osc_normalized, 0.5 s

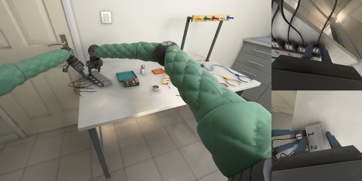R 1085 -89 36, 39 13 -91, 32 -95 0, 65. L 1075 -7 23, 11 -31 -94, 94 33 0, 27. Camera 147 -37 494, 74 -33 -59, -41 -91 0

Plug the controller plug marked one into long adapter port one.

[0.000, 0.000, 0.000, 0.000, 0.000, 0.000, 0.01, 0.012, -0.056, -0.001, -0.004, -0.009, -0.023, 1.00]
